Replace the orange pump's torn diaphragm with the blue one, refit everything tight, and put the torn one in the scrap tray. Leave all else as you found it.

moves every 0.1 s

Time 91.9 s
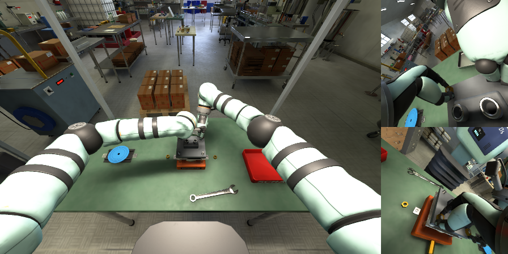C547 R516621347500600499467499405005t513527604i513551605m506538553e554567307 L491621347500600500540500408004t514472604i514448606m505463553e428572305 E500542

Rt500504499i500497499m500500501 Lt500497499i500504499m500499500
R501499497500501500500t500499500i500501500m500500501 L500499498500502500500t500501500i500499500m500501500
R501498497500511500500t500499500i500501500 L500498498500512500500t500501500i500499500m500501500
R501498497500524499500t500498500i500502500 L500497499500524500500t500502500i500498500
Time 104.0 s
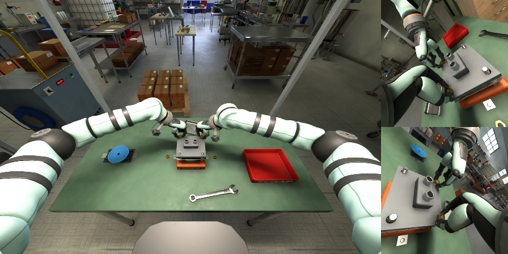C547 R516621347500600500418500558004t512528604i513552605m506537554e598572296 L491620347499600500405499468004t513473604i513449605m506464554e410572299 E500542

R499498497500454500500 L499497499500457499500i502512496m500499498
R499498497500451500500 L499498499500458500500
R499498497499448500500 L499499499500457500500
R499498498499447500500 L499499499500455500500
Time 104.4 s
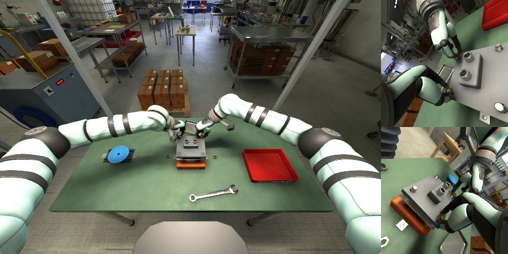C547 R516621347500600499401500486005t512528604i513552605m506538552e591573299 L491620347500600500445500417005t514473604i513448605m506463553e408569299 E500542

R499498498500447500500 L499499499500454500500
R500498498500447500500 L499498498500453501500
R500498498500448500500 L499498498500453501500t499489497
R500498498500451499500 L499499498501456501500
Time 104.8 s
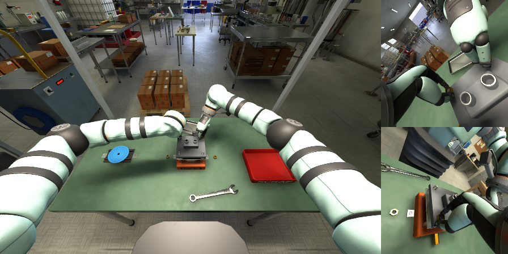C547 R516621347498600499440498420005t512527604i513552604m506538552e569570306 L491620347501600500512500401005t514473604i513448605m506463553e419571303 E500542

R500498498501458498500 L500499498501462501500
R500498497501475498500 L500498498500477501500
R500498497500491498500 L499496498
L499495497
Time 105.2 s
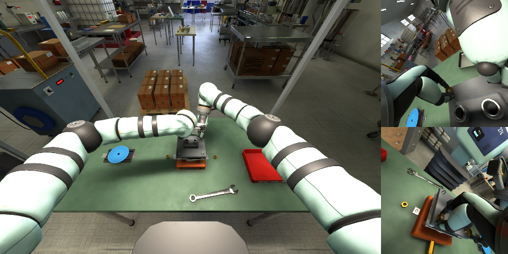C547 R516621347499600499468499405005t513527604i513551604m506538552e554567307 L491619347500600500540500408005t514473604i513448605m506463553e427571305 E500542

L500494498
Rt502512496i501490497 L500494498
R501498497501500500500 L499493498
L499493498
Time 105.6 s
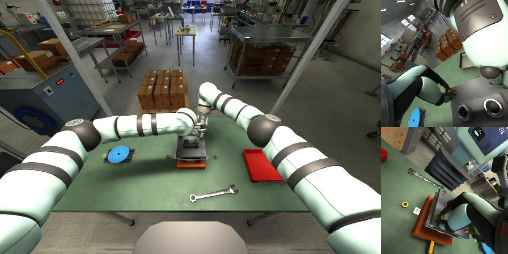C547 R517621347500600500468500405005t513527604i513552605m506538552e555567307 L491617347500600500539500408005t513473604i513449605m506463553e427569306 E500542

L500495499
L501496499
L501497499500499500500
hold
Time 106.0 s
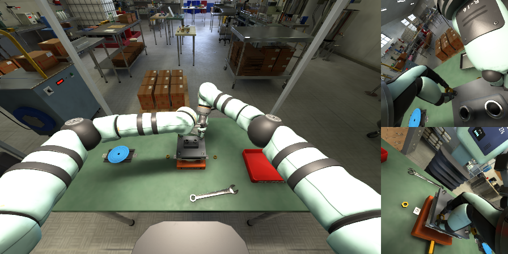C547 R517621347500600500468500405005t513527604i513552605m506538552e555567307 L491616347500600500540500408005t513473604i513449605m506463553e428569306 E500542

L500499498
L500499498500501500500
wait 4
L500498499
L501498499
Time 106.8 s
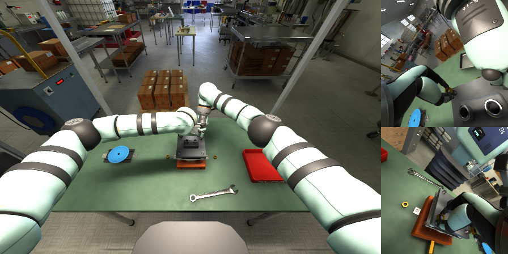C547 R517621347500600500468500405005t513527604i513552605m506538552e555567307 L491616347500600500539500408005t513473604i513449605m506463553e427569306 E500542

L501498499
hold
hold
L500498499500511500500
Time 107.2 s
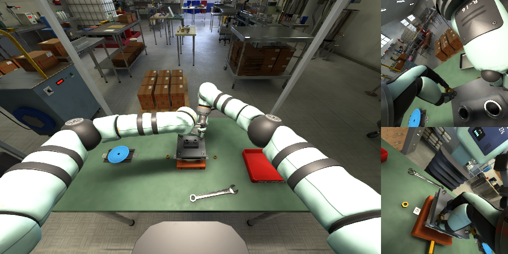C547 R517621347500600500468500405005t513527604i513552605m506538552e555567307 L491616347500600500537500407005t513473604i513449605m506463553e428569306 E500542

L498498499500524500500
L492496500500534499500
L486495501500542499500
L484495501500545500500
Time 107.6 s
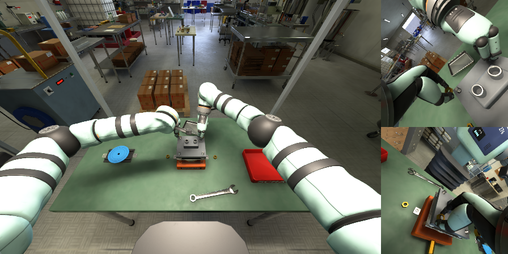C547 R517621347500600500468500405005t513527604i513552605m506538552e555567307 L487615348499600499482499402005t513473604i513449605m506463553e414571301 E500542

L485496502500546500500
L485501502500547499500
L484508502500546499500
L484522503500545499500
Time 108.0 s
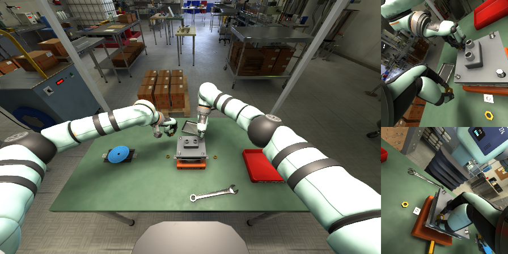C547 R517621347500600500468500405005t513527604i513552605m506538552e555567307 L480619349499600500422499437005t513473604i513449605m506463553e402570294 E500542

L484537503500545499500
L486544502500542499500
L489544501501537499500
L494539500501522500500
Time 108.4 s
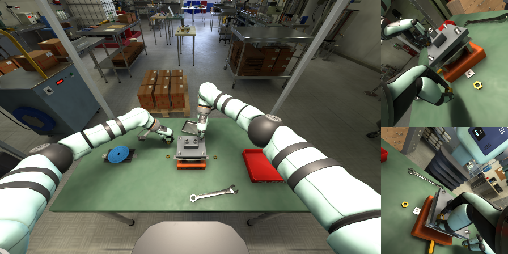C547 R517621347500600500468500405005t513527604i513552605m506538552e555567307 L474638350501600500401501490005t513473604i513449605m506463553e406581293 E500542

L498533498
L500523498
L500513498501500500500
L501504499
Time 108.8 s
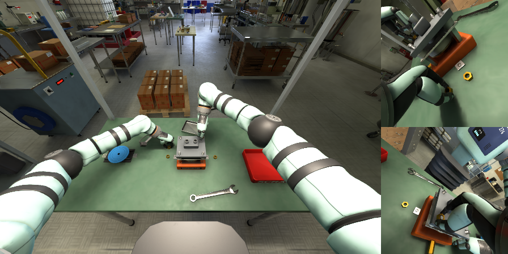C547 R517621347500600500468500405005t513527604i513552605m506538552e555567307 L474648350501600500400501492005t513473604i513449605m506463553e411587292 E500542

L501499499
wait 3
Lt501494498i501506498
Lt500501500i500501500
Li500499500
Lt500501500i500498500
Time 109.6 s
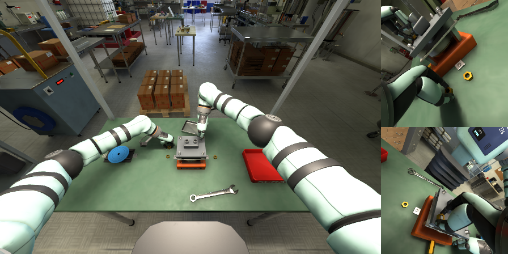C547 R517621347500600500468500405005t513527604i513552605m506538552e555567307 L474648350500600500400500492007t513475604i513448605m506463553e411587292 E500542

Lt500501500i500498500
L500497499t500503500i500497500
L500488499
L501477499m500501503
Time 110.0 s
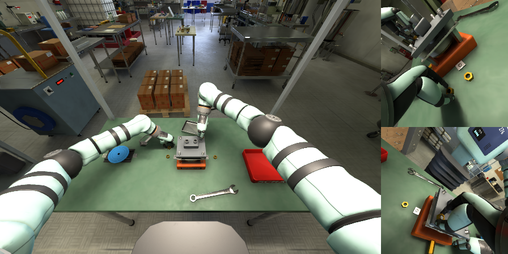C547 R517621347500600500468500405005t513527604i513552605m506538552e555567307 L474646350500600500400500492011t513477604i513444605m506463553e410586292 E500542

L501467498t500502500i500499500m500500505
L500462498i500499500m499500506
L501467499m499500505
L501477499m500500502
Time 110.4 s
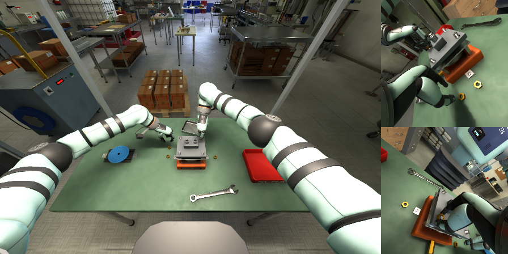C547 R517621347500600500468500405005t513527604i513552605m506538552e555567307 L474632350500600501400500492013t512479604i513443605m505463559e406579294 E500542

L500488499m500500502
L501495499m500500502
hold
Lm500500502
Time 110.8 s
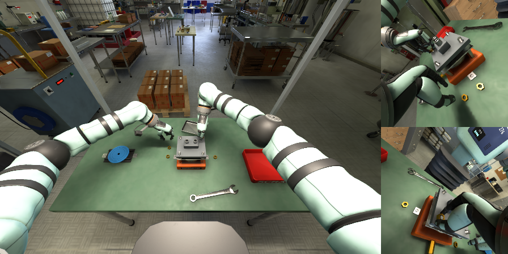C547 R517621347500600500468500405005t513527604i513552605m506538552e555567307 L474629351500600500400500492013t512479604i513443605m505464562e406578294 E500542

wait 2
Rt500506498i501495498
R501498497500502500500t501500500i500499500
R501498497500512500500t500499500i500501500
R501497498500524500500t500499500i500502500
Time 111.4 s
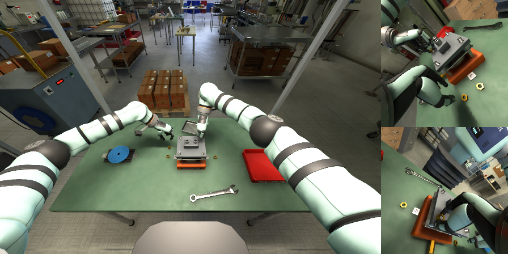C547 R517621347500600499460500408008t514525604i513552605m506538552e558568307 L474629351500600500400500492013t512479604i513443605m505463562e406578294 E500542

R501497498500537500500t500499500i500503500
R501498497501547500500i500502500
R501498497501552501500e556509488
R501498498500553501500
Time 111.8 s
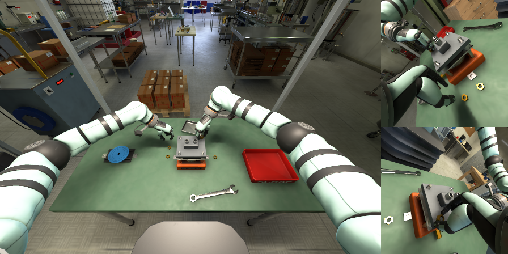C547 R516620346501600500412501453010t513523604i513555605m506538552e580572303 L474629351500600500400500492013t512479604i513443605m505463562e405578294 E500542

R500498498500553501500
R499499499501553501500t500499500m500499503
R500499500501551501500i500501500m500499505
R500498501501548501500
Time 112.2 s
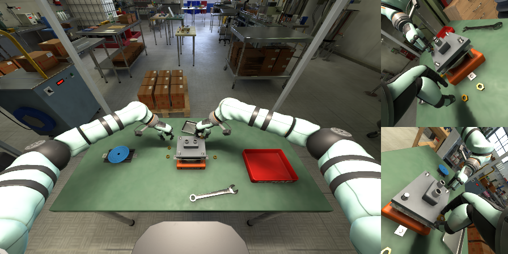C547 R516620347501600500405501530010t513523604i513555605m506537555e596570297 L474629351500600500400500492013t512479604i513443605m505463562e406578294 E500542

R500498501500546501500m500500502
R501498500500546501500i500501500m500500502
R501498500501547500500
R500498500501549500500
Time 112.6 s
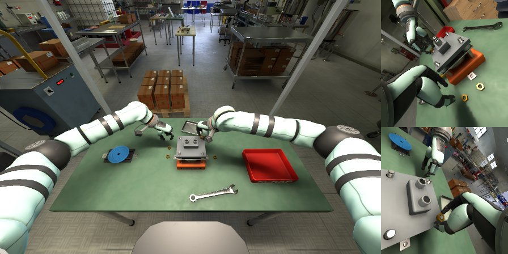C547 R516620347500600499447500585011t513523604i513556605m506537558e597569298 L474629351500600500400500492013t512479604i513443605m505463562e406578294 E500542

R500498499501551500500m499500502
R500499499501552499500
R500500499501549499500m500500502
R500499498501541499500m500500502
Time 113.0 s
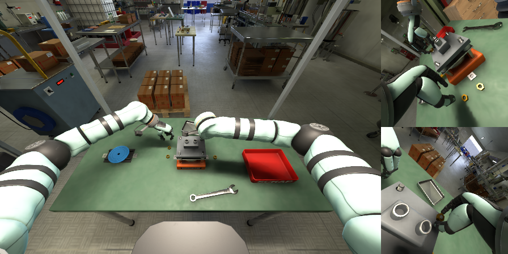C547 R517621347499600500521500598011t513523604i513557605m505537560e584571303 L474629351500600500400500492013t512479604i513443605m505463562e406578294 E500542

R501499498500524499500
R501499499500508499500m500500502
hold
Rt499499500
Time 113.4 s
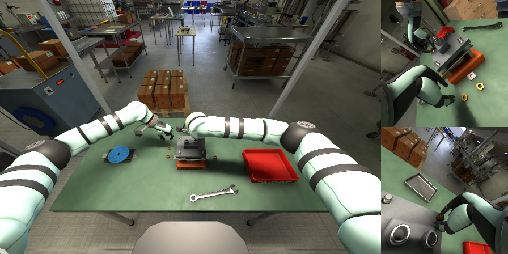C547 R517621347500600501541500591011t513523604i513557605m505536562e579571304 L474629351500600500400500492013t512479604i513443605m505463562e406578294 E500542

hold
R500498499500501500500
hold
hold
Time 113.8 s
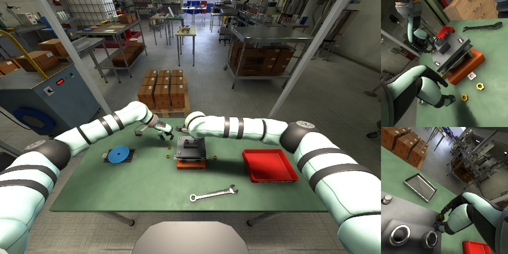C547 R517621347500600500542500591012t512522604i513557605m505537562e579571304 L474629351500600500400500492013t512479604i513443605m505463562e406578294 E500542

R501499498
hold
Rt500504500i500497500
R501499499500499500500
Rt500504500
R501498499500500500500t500504500
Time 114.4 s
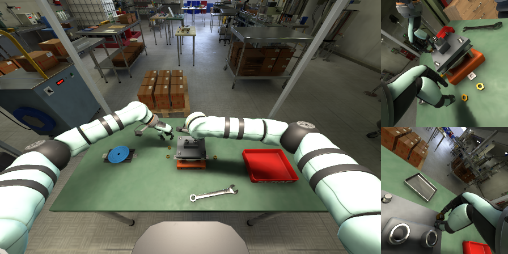C547 R517621347500600500541500591008t513525604i513555605m505537562e579571304 L474629351500600500400500492013t512479604i513443605m505463562e406578294 E500542

Rt501500500
Rt501504499i501495499m500500499
Rt501509497i501490497m500500497
R500497498t501511496i502488496
R500496499500495500500m500500497
